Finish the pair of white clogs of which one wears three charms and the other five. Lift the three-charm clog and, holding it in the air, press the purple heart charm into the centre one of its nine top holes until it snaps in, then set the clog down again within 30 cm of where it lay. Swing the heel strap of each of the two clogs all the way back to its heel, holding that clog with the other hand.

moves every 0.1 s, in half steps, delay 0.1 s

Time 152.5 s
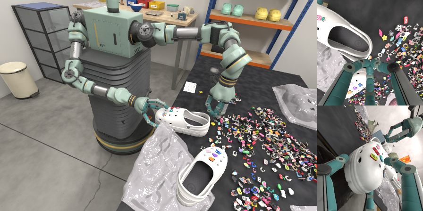C540 R515632394594514468479450416104t500435647i540523648m440535646e393613435 L568610376500600500574500568001t500509646i507496647m493495647e575546446

Rt500498500i505503499m498501500 Lt500496500
Ri505503499m498501500 Lt500490494i486507490m514507490
Ri505503499 Lt500486491i479511485m520511486
Rt500499500i505503499 Lt500491494i485509490m515508490
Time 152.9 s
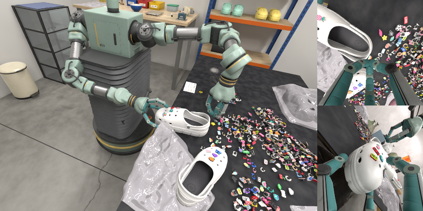C540 R515632394594514468479450416111t500433646i545526647m438536647e393613435 L568610376500600500574500568000t500506647i506495648m494495648e575546446

Lt500509504i503498502m497498502
Rt500499500 Lt500546508i537479507m461477508
Rt500499500 Lt500571503i560465503m439465503
Lt500564497i559466498m442467498
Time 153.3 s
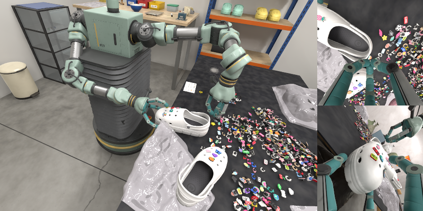C540 R515632394594514468479450416116t500432647i549529646m437537646e393613435 L568610376500600500574500568014t500517650i511493650m489492650e575546446

Rt500499500 Lt500538493m462479492
Rt500499500 Lt500514495i518490493m483491493
Lt500505498
Rt500499500 Li503499498
